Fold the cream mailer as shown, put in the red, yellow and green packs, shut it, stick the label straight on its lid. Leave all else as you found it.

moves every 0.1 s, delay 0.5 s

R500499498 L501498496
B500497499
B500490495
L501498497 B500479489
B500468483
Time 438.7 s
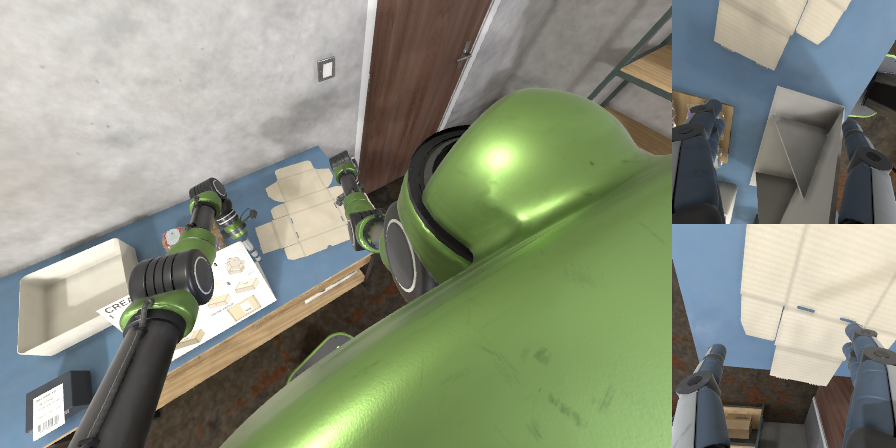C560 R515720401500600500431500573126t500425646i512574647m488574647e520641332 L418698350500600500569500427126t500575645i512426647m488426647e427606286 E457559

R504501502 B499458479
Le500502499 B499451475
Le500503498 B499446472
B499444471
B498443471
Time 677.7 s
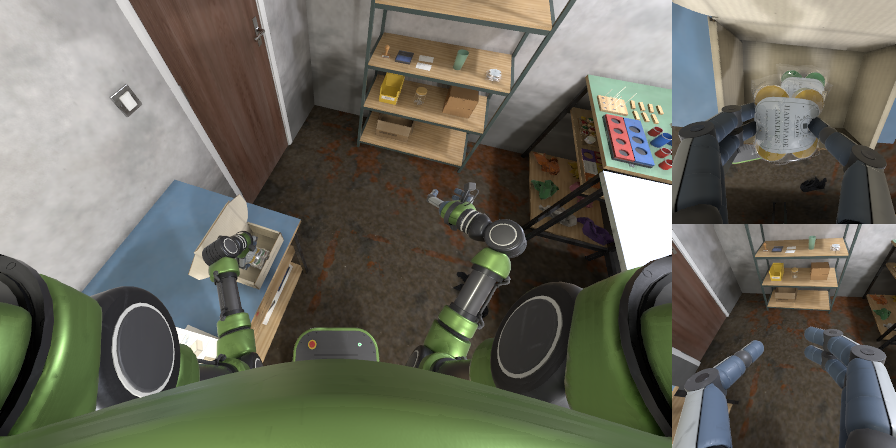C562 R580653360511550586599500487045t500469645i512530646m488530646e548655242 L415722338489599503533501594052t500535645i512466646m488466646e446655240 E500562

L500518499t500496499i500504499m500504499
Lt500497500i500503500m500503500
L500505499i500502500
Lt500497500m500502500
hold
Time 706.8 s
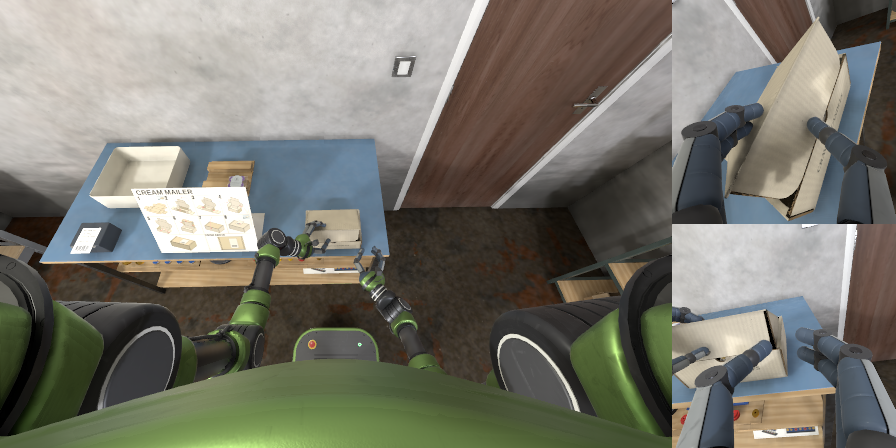C562 R528719340496512599600508503026t500478645i512521647m488522646e556652226 L486721360562542566537559428052t500534645i512471646m488459647e442655256 E500562

L500503501t500502502i500494502m500507499
L500504501t500503501i500494502m500505499
L500504501t500502500i500495501m500504499
Lt500502500i500496501m500503499
L500502500i500497500m500502499
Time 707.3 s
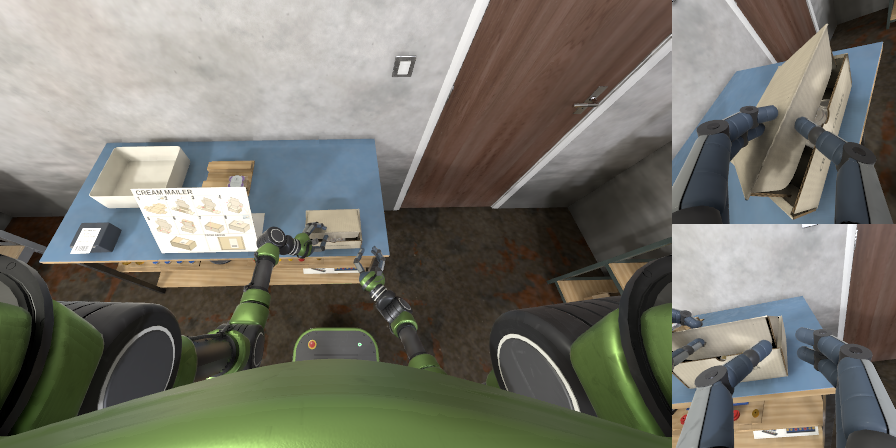C562 R528719340496512599600508503026t500478645i512521647m488522646e556652226 L485720361562542566537559428025t500520643i512485644m488472646e443655256 E500562

Li500497501
Lt500501501m500501500
hold
Li500499500
hold
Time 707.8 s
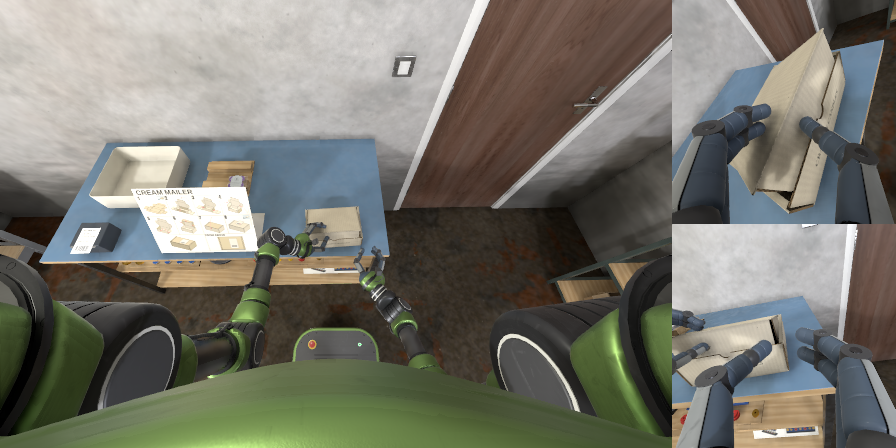C562 R528719340496512599600508503026t500478645i512521647m488522646e556652226 L485722361562542566537558428034t500526645i512477646m488472646e443655257 E500562

Lm500501500
L501500499
L503501497m500501500
L504501495500499500500t500501500i500499500m500499500
L505501494t500503500i500497500m500497500
L506501493500498500500t500505500i500496500m500497500
L506501492t500508500i500491500m500494500
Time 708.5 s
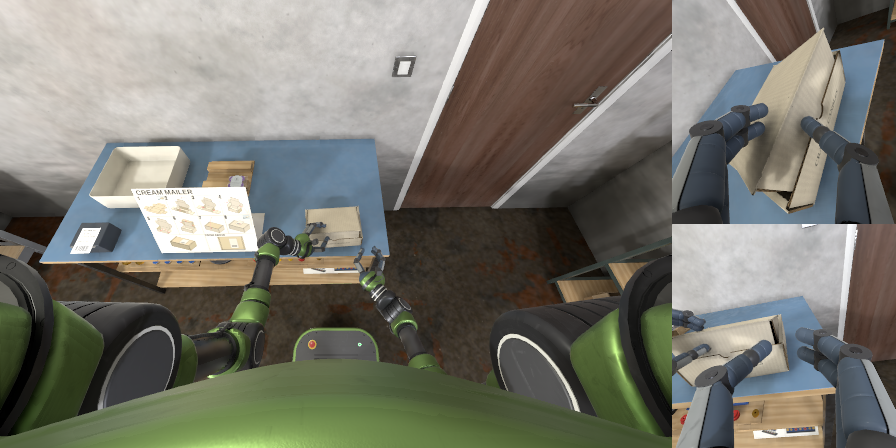C562 R528719340496512599600508503026t500478645i512521647m488522646e556652226 L485722361562542566537558428037t500527646i512475646m488472646e443655257 E500562

L505501492500498500500t500515500i500484500m500485500
L505501492m500484499
L505502493m500489499
L503505493500499500500m500499500
L502509493m500504500
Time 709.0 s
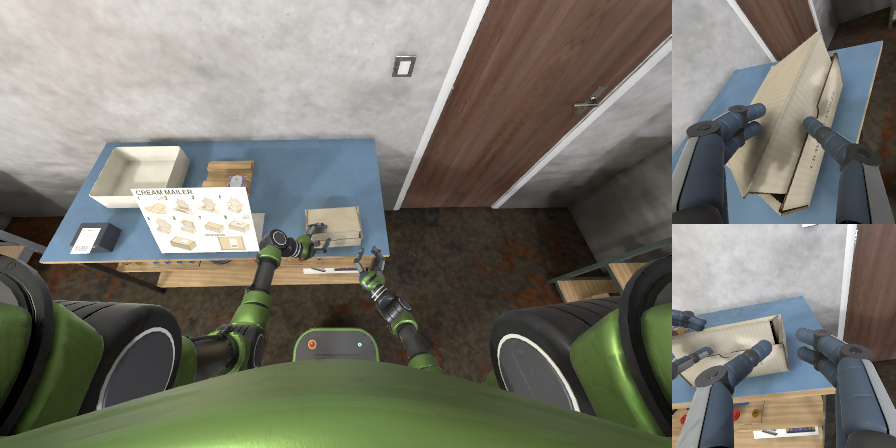C562 R528719340496512599600508503026t500478645i512521647m488522646e556652226 L487722360561542567538558429045t500531646i512471647m488466647e443655255 E500562

L500513492
L500514493m500503500
L500516493m500504500
L500515495m500505500
L500516496m500506500
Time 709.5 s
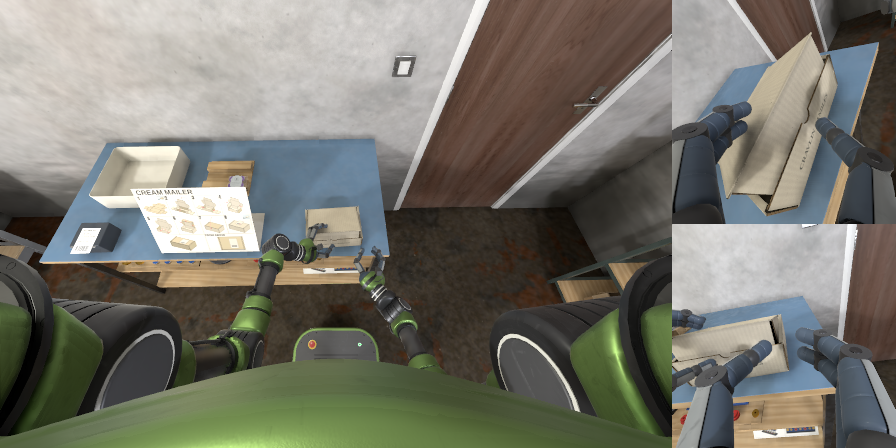C562 R528719340496512599600508503026t500478645i512521647m488522646e556652226 L489724357560542568540558429073t500544646i512457647m488453646e443655253 E500562

L500515497m500507500
L500514497
L500511497m500507500
Lm500508500
hold
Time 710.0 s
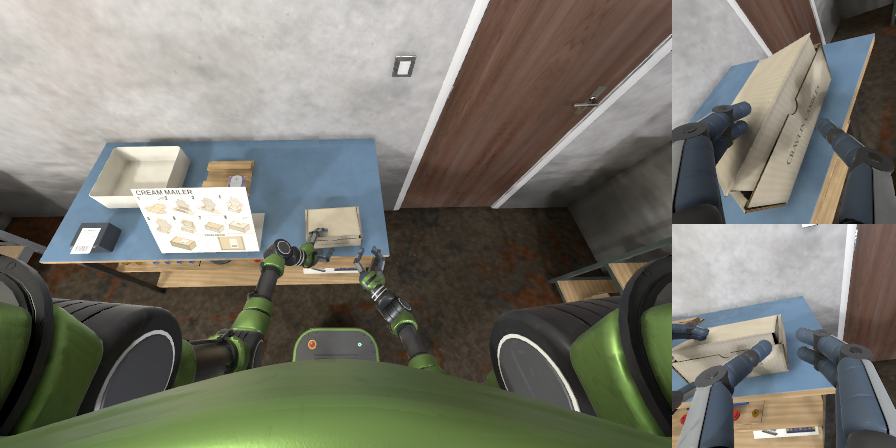C562 R528719340496512599600508503026t500478645i512521647m488522646e556652226 L489729355559542568540559429073t500545646i512457647m488452646e443655253 E500562

hold
Lm500508500
hold
hold
hold
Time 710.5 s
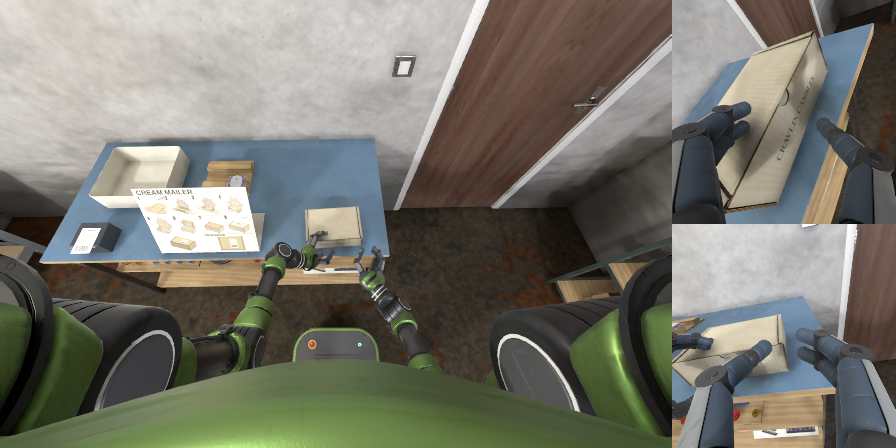C562 R528719340496512599600508503026t500478645i512521647m488522646e556652226 L489734354559542569540559429072t500545646i512457647m488455646e443655255 E500562

hold
R505498502499500503500t500503500i500496499m500498500 L500494498t500497500i500503500m500504500
R512497505496499507500t500505500i500494499m500496500 L500487496t500489500i500512500m500501500
R526494512492498515500i500494500 L500476494t500488500i500512500m500499500
R538492518487497521500t500505500i500496500m500496500 L499468493t500488500i500512500
R550488523481497527500t500503500m500496500 L492469491501500501500t500488500i500512500
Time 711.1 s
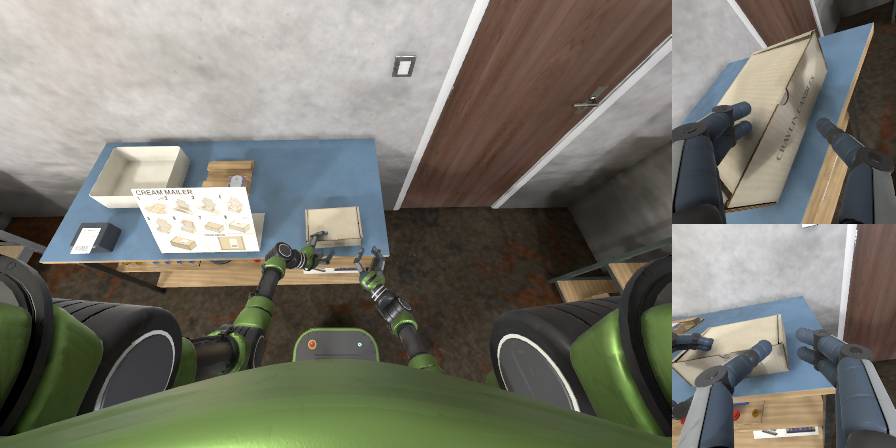C562 R528719340496512599600508503026t500478645i512521647m488522646e556652226 L489734354559542569540559429071t500545646i512457647m488457647e443655255 E500562

R558486525476497530500t500501500m500499500 L482473491501499502500t500494498i500504499m500507499
R563482524470500530500t500506498i500495499m500496499 L467480489501499504500t500497500i500502500m500503500
R565480522466504528500t500501500i500499500m500499500 L454482488502498505500t500497500i500503500m500511500
R565476519462508526500t500505498i500497499m500497499 L443483487502498507500m500512500
R564472517459512524500t500498501i500502501m500500501 L437483485502498508500m500512500
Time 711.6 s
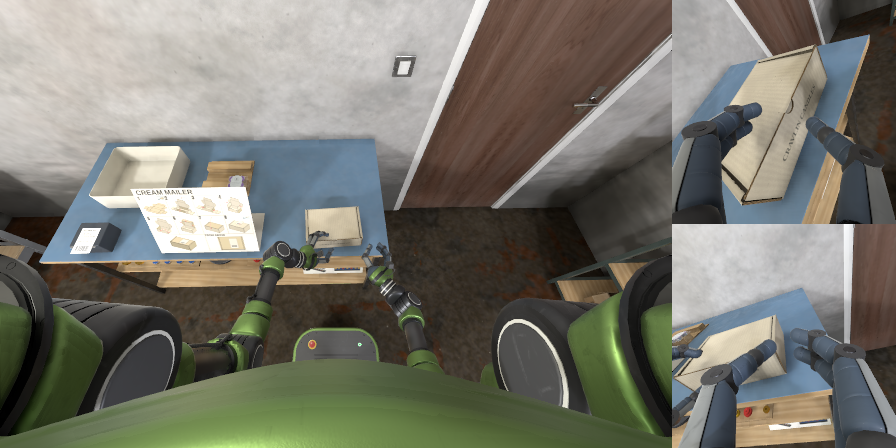C562 R536717344491520598597525504015t500484645i512515647m488517646e551652227 L489727353559543568540558429051t500532646i512469647m488457647e443655251 E500562

R563470515457515521500 L433482484502497508500t500498500m500504500
R561468514456518519500m500500501 L432482484502497509500t500489497i500508498m500505499
R559467513456520517500i500501500 L432482483502496509500t500501500i500501500m500503500
R557467512456522515500t500499500 L432482484502496510500t500503500m500504500
R556467511456523513500 L432482484502496510500t500505501i500497501
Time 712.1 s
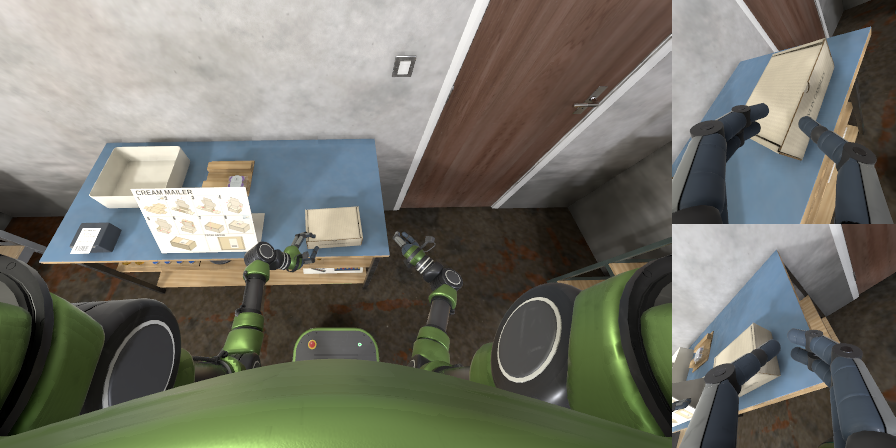C562 R559711353480549585582556487009t500487644i512512646m488514646e546654237 L475720349556545570538561431037t500525645i512475646m488467647e443655241 E500562

R555467510456523512500 L432481484501496510500
R553467509456524511500 L432481484501496510500m500501500
R551467509457525510500 L431481484501497510500
R547469508459524508500 L431481483501497510500
R542472507463522506500 L431481483501496510500
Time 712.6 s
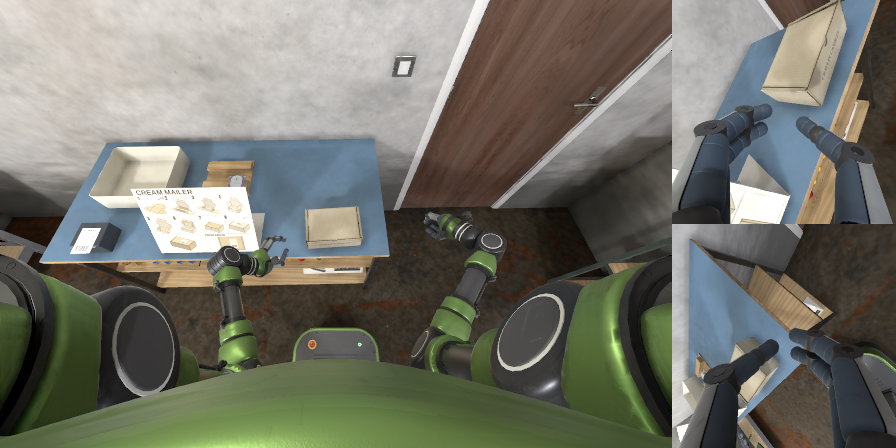C562 R585699359477587544554549432012t500485645i512514647m488514647e555655251 L445712342546549574532568434029t500523645i512478646m488475646e448654236 E500562

R532478504471517505500 L431481483501496510500
R521484502480511503500 L431481483501496510500
R511491500489506501500 L431481483501497510500
L431481483500497510500
L430481483500497510500
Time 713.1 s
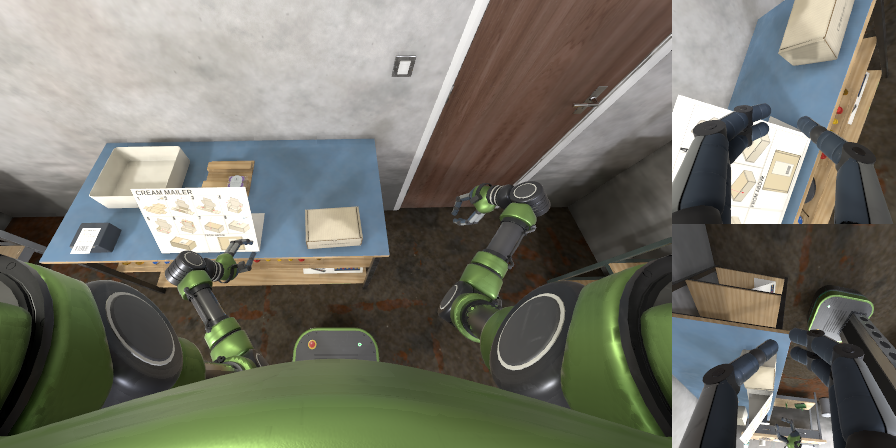C562 R606687362470595497522504403012t500485645i512514647m488514647e573649276 L418704336536554576525573436030t500524645i512477646m488476646e450654239 E500562

L431481483500496509500
R499499499500500500500 L431481483500496509500
L432481483499497509500
L432480483499497509500
L433480483499497509500
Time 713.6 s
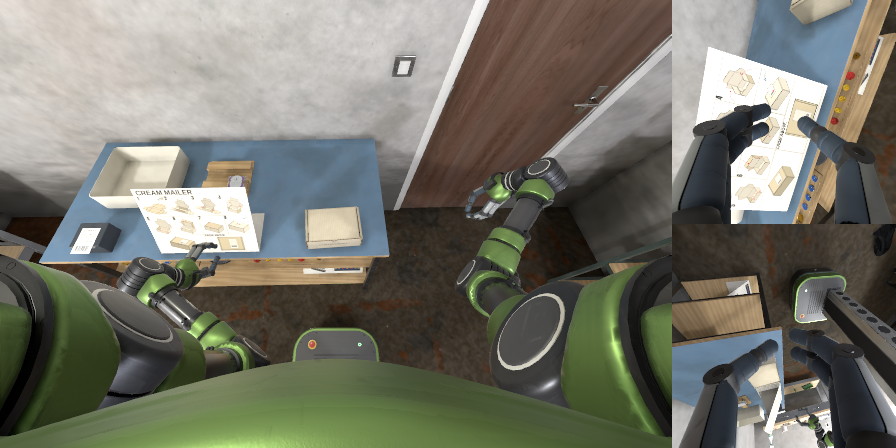C562 R613682362465591479510482402012t500485645i512514647m488514647e583641288 L390697329525557578518577438030t500524645i512477646m488476646e445655247 E500562

L433480482499497509500
L433480482498497509500
L432480482498497509500
L433480483498497508500
L437481484498497507500
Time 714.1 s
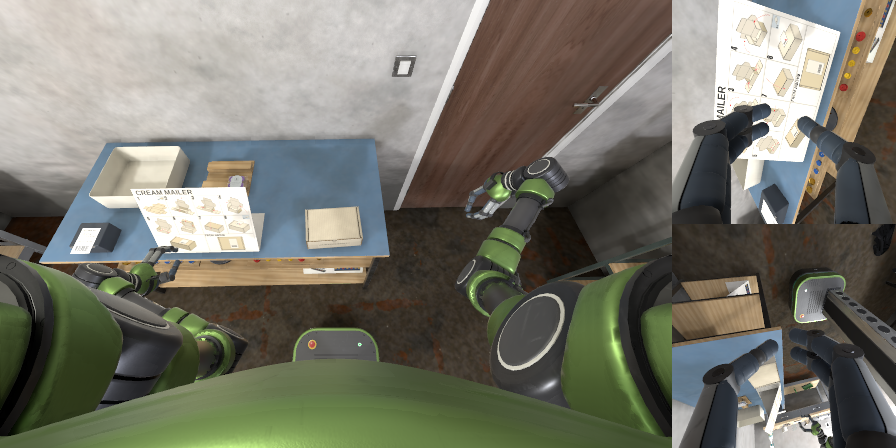C562 R613682362465591479510481402012t500485645i512514647m488514647e583641288 L363689323514560579511578439030t500524645i512477646m488476646e432654253 E500562

L443482485498498507500
L456486488498498506500
L469490491
L483494494
hold
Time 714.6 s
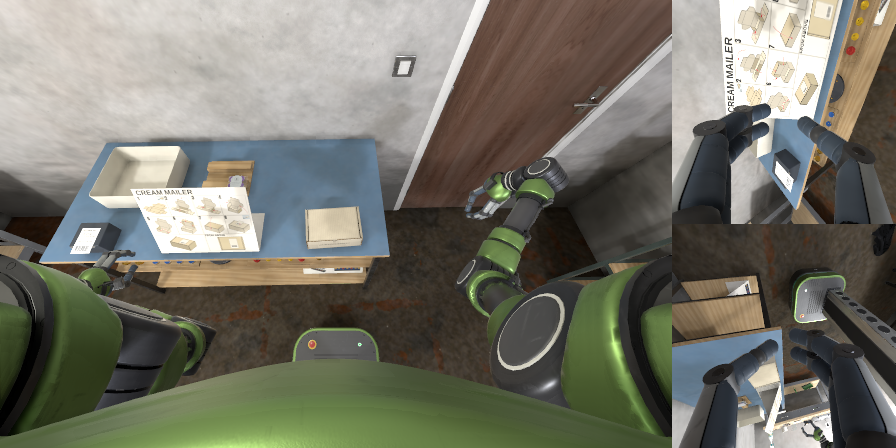C562 R613682362465591479510481402012t500485645i512514647m488514647e583641288 L335682316504563578505578437030t500524645i512477646m488476646e415650258 E500562

hold
hold
hold
hold
hold
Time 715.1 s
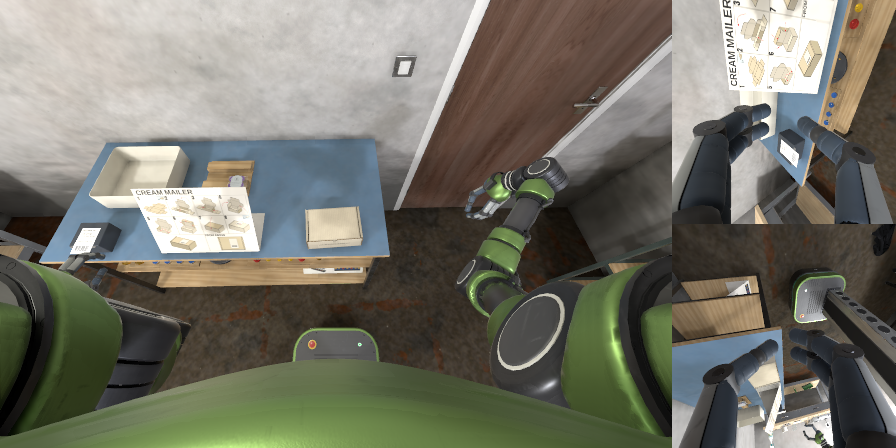C562 R614682362465591479510481402012t500485645i512514647m488514647e584641289 L321677312499564577501577436030t500524645i512477646m488476646e403645259 E500562

R501499498 L501500499
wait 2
B501502500
B503509500
B506520500
B509531501
B511540501
B514548501
B516555501
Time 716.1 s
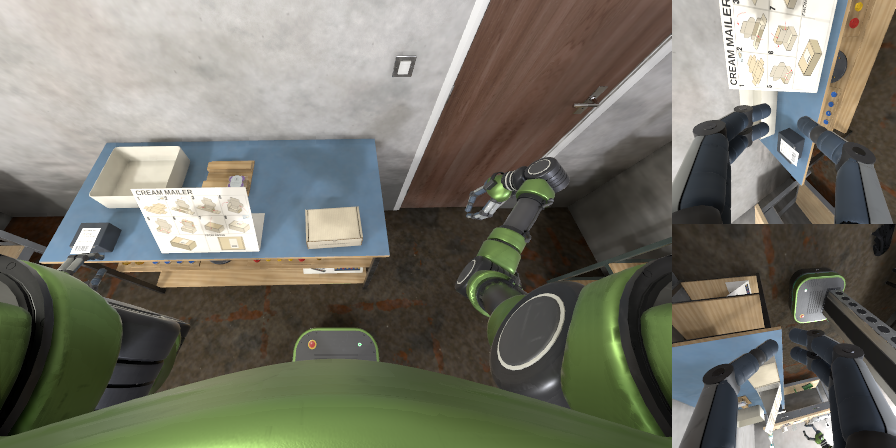C562 R614682362465591479510481402012t500485645i512514647m488514647e583641289 L320677312499564577501577436030t500524645i512477646m488476646e402645259 E500562

B518560502
B518563502
B519565502
B519564501
B518562501
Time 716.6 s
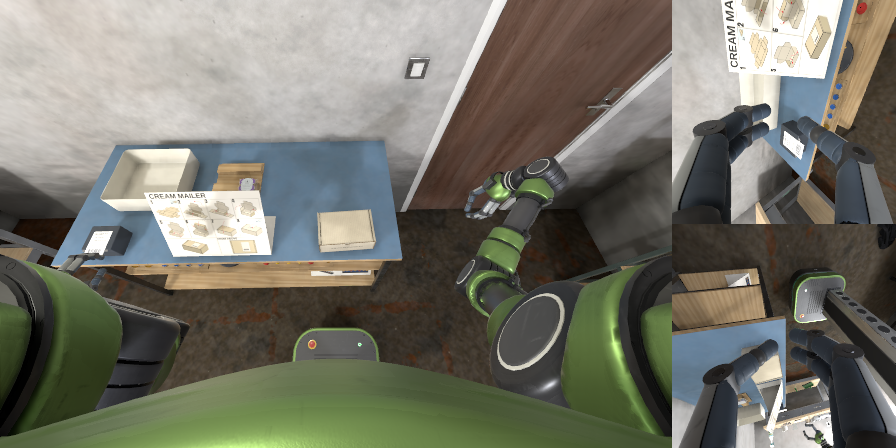C562 R612682363464591479510481402012t500485645i512514647m488514647e579641290 L319677312499564577501577436030t500524645i512477646m488476646e397645260 E500562

B517558501
L502498499 B515552502
B513544501
B510536501
B508527500
